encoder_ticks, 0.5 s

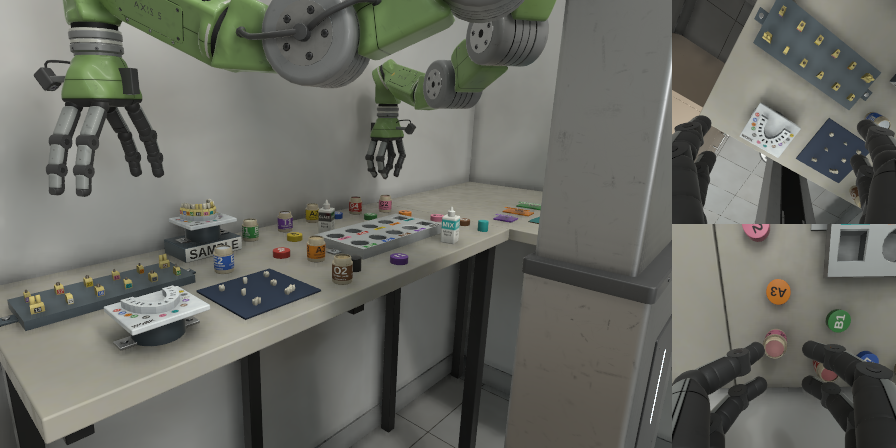R joints 27 26 25 51 135 128 18, 563 -438 116, 0 0 -100, 0 100 0, 33, tips 18 -25 147, 18 25 147, -18 25 147, -18 -25 147. L joints 26 -35 91 59 116 152 -148, 404 351 207, -1 0 -100, 52 -85 0, 126, tips 18 74 147, 18 -74 147, -18 -74 147, -18 74 147. Torso joints 834. Base. Camera -228 581 304, 67 -70 -26, -72 -70 1
2352,2347,2334,2623,3581,3499,2251,33,18,-25,147,18,25,147,-18,25,147,-18,-25,147,2343,1645,3084,2716,3370,3783,361,126,18,74,147,18,-74,147,-18,-74,147,-18,74,147,834,0,0,2048

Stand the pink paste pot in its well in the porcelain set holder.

2352,2349,2332,2622,3581,3498,2253,34,18,-25,147,18,25,147,-18,25,147,-18,-25,147,2342,1646,3083,2716,3370,3783,362,126,18,74,147,18,-74,147,-18,-74,147,-18,74,147,834,14,-2,2038
